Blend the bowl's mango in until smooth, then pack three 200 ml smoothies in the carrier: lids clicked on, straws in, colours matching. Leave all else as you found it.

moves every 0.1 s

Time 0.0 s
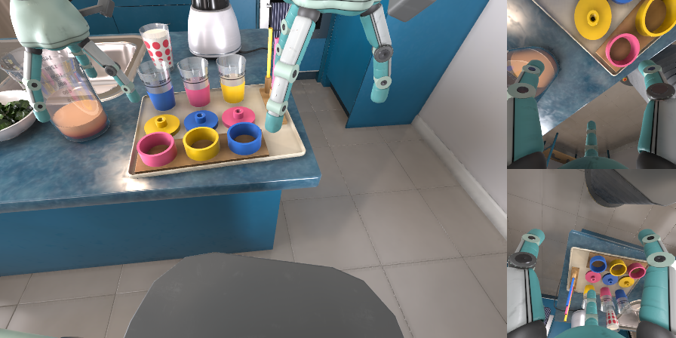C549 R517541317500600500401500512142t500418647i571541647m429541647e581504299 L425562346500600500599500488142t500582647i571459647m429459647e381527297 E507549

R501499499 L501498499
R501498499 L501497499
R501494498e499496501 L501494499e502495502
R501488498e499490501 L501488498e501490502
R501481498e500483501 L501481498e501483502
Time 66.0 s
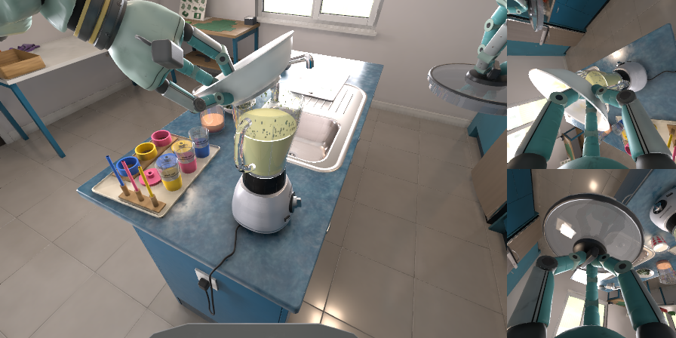C543 R592537347519593532413500550004t500483645i503505645m494505645e619505273 L486542332567565535481560422000t500508646i503494645m494496646e390544303 E500543

R496499500 L416515488524497524500t498461465i469530460e449500452
R488498502 L415515494519498520500t498461465e448513448
R472498506 L413516500515498515500t498462465
R452497511 L411517505511498511500t497462466i468530459
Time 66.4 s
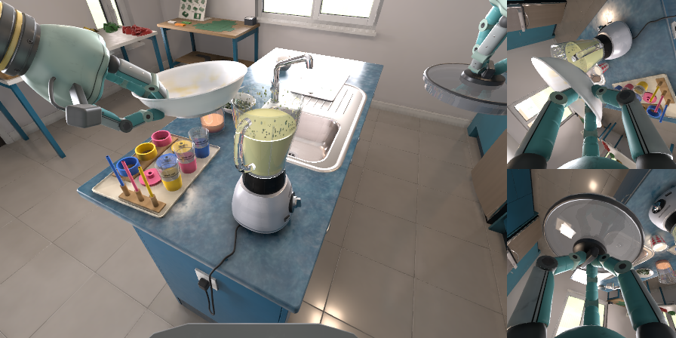C543 R589537348519593532413500550004t500483645i503505645m494505645e617504274 L460547331550570551468570436000t500507646i504494645m495494646e374546288 E500543

R434496516 L412517507509498509500t497462466
R422496519 L414516508508499508500t497462466m539525451
R417496520 L424514507507499507500t497462466
R415496520 L441510505506499505500t497462466
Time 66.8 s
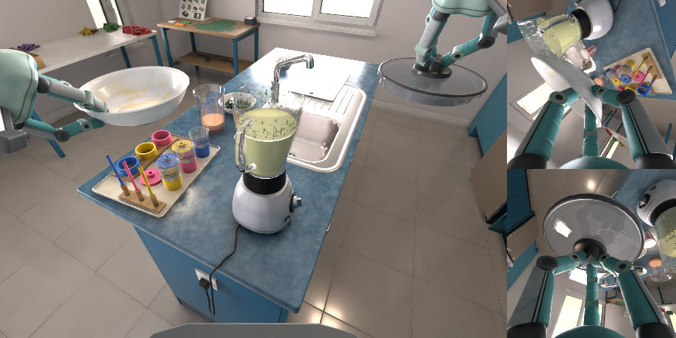C543 R569536354519593532413501550004t500483645i503505645m494505645e604498283 L434553333543569558463572442000t500507646i504494645m495494646e362554268 E500543

R416497520 L462506502t497462466
R417497521 L481502500t497462466
R417497521 Lt497462466
R416497521 Lt497462466
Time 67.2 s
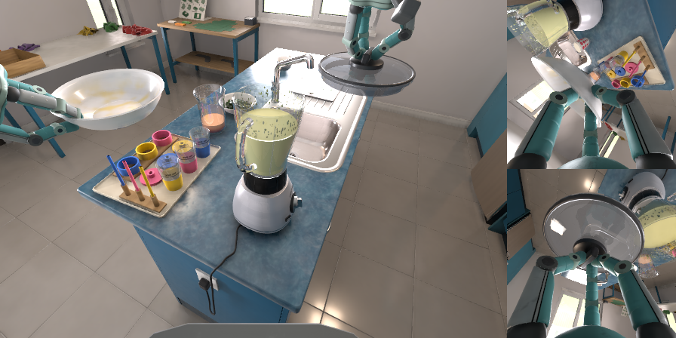C543 R543535360519593532413501550004t500483645i503505645m494505645e583493293 L424555334541569560461572443000t500507646i504494645m495494646e359555260 E500543

R415497521 L501497499t497462466
R415497521 L501497498501500500500t497462466
R421501519 Lt497462466
R432510515 Lt497462466
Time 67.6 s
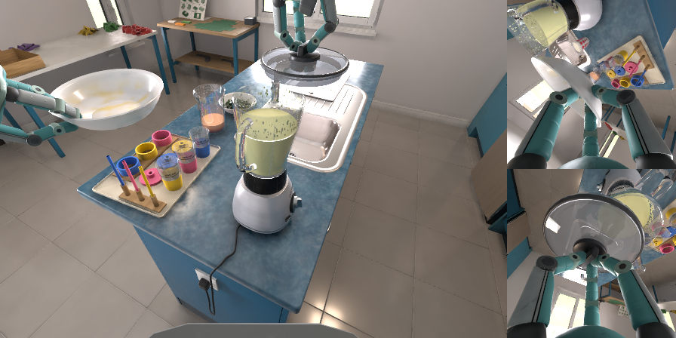C543 R517535367519593532413501550004t500483645i503505645m494505645e557494300 L424555334541569560461572443000t500507646i504494645m495494646e359555259 E500543

R451518510 L502497498t497462466
R472524505 Lt497462466
R489521502e489511508 Lt497462466
R499514499e496506505 Lt497462466
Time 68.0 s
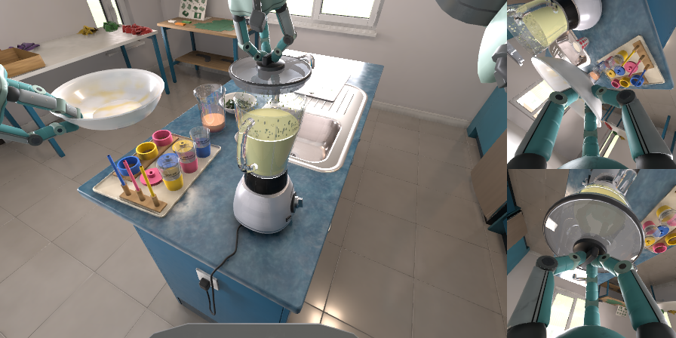C543 R505541370519593532413501550004t500483645i503505645m494505645e546499303 L424555334541569560461572443000t500507646i504494645m495494646e360555260 E500543

Re497503503 Lt497462466
Lt497462466
Lt497462466
R500499498 Lt497462466
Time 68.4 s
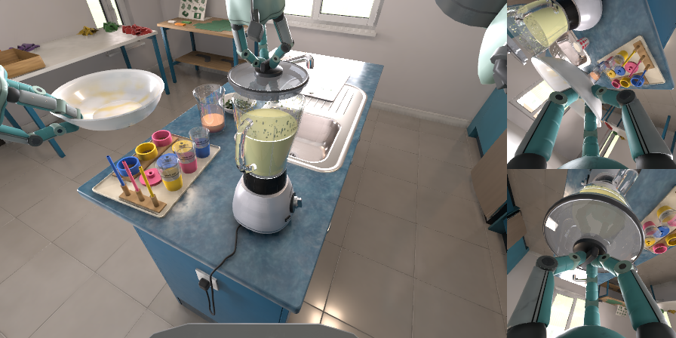C543 R504543370519593532413500550004t500483645i503505645m494505645e545499304 L424555334541569560460572443000t500507646i504494645m495494646e359555260 E500543

Lt497462466
Lt497462466
Lt497462466
R504499498 L504497499t497462466m539526452
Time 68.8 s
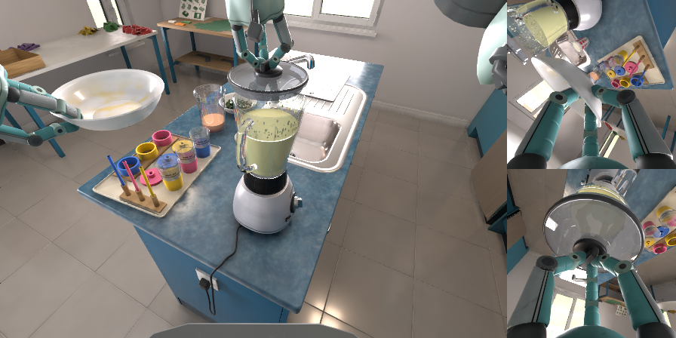C543 R504543370519593532413500550004t500483645i503505645m494505645e546499304 L424555334541569560461572443000t500507646i504494645m495494646e360555260 E500543

R505499498 L505497499t497462466
R505499498 Lt497462466i468530460
Lt497462466
Lt497462466
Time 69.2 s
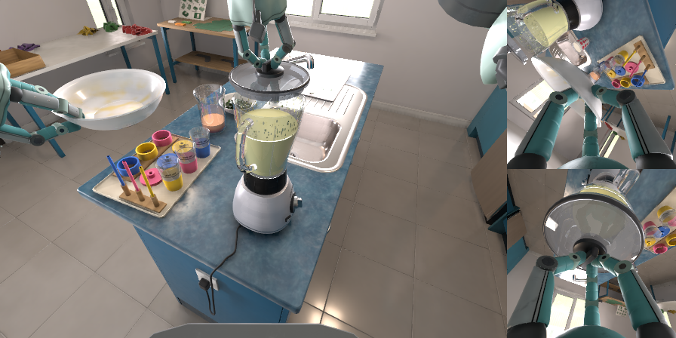C543 R505543370519593532413500550004t500483645i503505645m494505645e546499304 L425555335541569560461572443000t500507646i504494645m495494646e360555261 E500543

L502497498t497462466
Lt497462466
Lt497462466
Lt497462466
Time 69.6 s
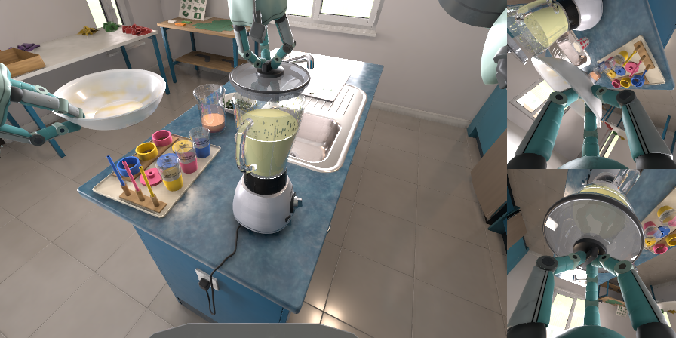C543 R505543370519593532413500550004t500483645i503505645m494505645e547499304 L425555335541569560461572443000t500507646i504494645m495494646e360555261 E500543

R502501498 Lt497462466
R502505498 Lt497462466m538526452
R503512498 Lt497462466
R503518498500499501500 Lt497462466
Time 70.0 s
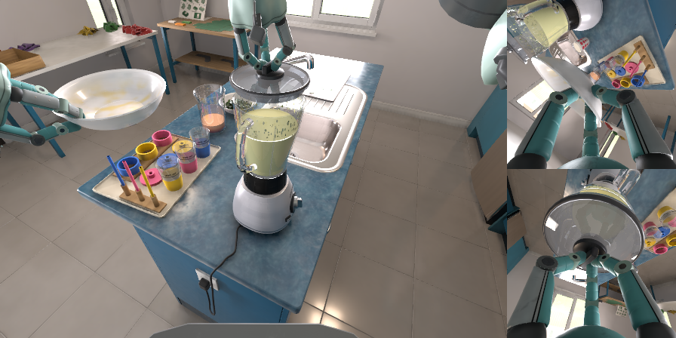C543 R505545370519593532413500550004t500483645i503505645m494505645e547499304 L425555335541569560461572443000t500507646i504494645m495494646e360555261 E500543

R504521498 Lt497462466
R503521498 Lt497462466
R503520498 Lt497462466i468529460
R501519498 Lt497462466
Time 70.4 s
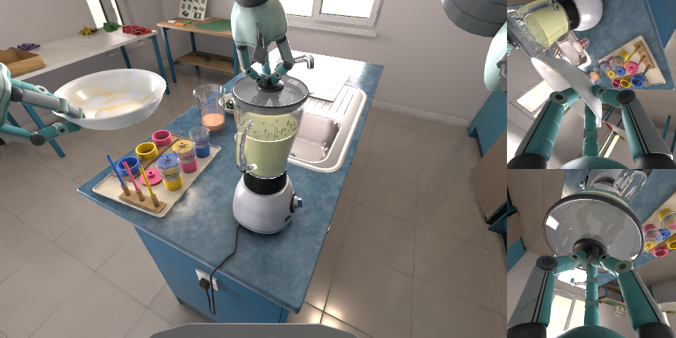C543 R506551370518593533413500549004t500483645i503505645m494505645e550501306 L425555335541569560461572443000t500507646i504494645m495494646e360555261 E500543

R501518497 Lt497462466
R501516497 Lt497462466
R501515497 Lt497462466
R501516497 Lt497462466
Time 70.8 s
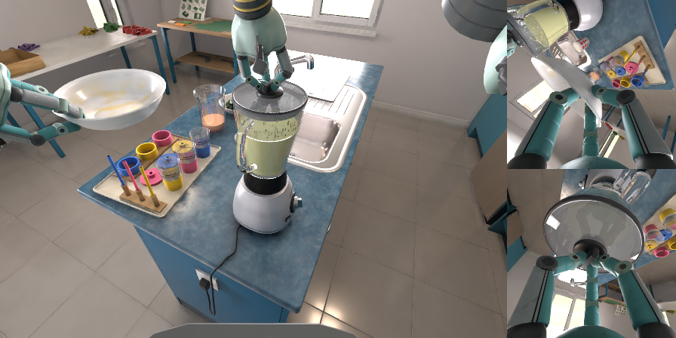C543 R506554371518592534413499549004t500484645i503505645m494505645e552502307 L425555335541569560461572443000t500507646i504494645m495494646e360555261 E500543

Lt497462466
Lt497462466
R501515498 Lt497462466
Lt497462466m538527452
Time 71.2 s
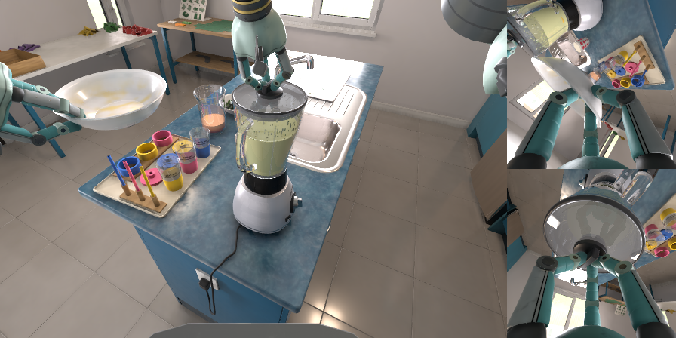C543 R506555371518592534413499549004t500484644i503506645m494505645e552503308 L425555335541569560461572443000t500507646i504494645m495494646e360556262 E500543

Lt497462466
Lt497462466
R501514498 Lt497462466
R501509498 Lt497462466
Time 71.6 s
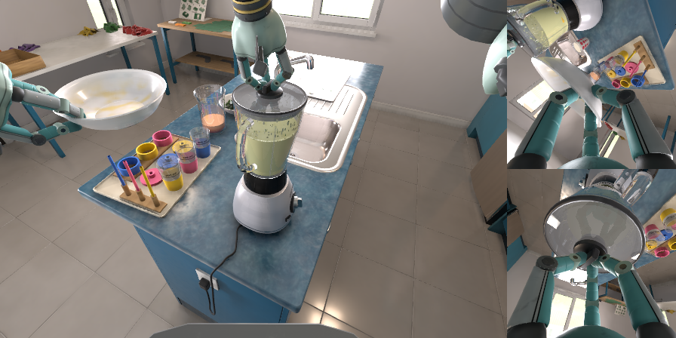C543 R506555371518592534413499549004t500484644i503506645m494505645e552503308 L425555335541569560461572443000t500507646i504494645m495494646e360556262 E500543

R501504498 Lt497462466
R502498498 Lt497462466i468529461
R502494498 Lt497462466
R502493498 Lt497462466
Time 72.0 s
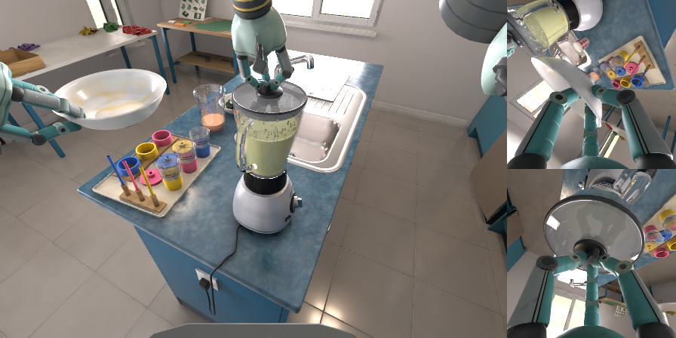C543 R506554371518593533413500549004t500484644i503505645m494505645e551502307 L425555335541569560461572443000t500507646i504494645m495494646e360555261 E500543

Lt497462466
R502494497501501500500 Lt497462466
R502494497 Lt497462466
Lt497462466
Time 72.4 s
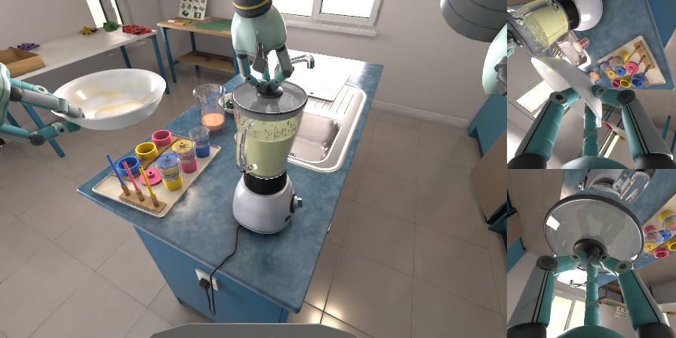C543 R506554370518593532413499549004t500484645i503505645m494505645e551502306 L425555334541569560461572443000t500507646i504494645m495494646e360555260 E500543

Lt497462466
Rt500526484i470480470m530481471 Lt497462466
Rt500508496i490493493m510494493 Lt497462466
Rt500499500i501500500m499500500 Lt497462466i469529461
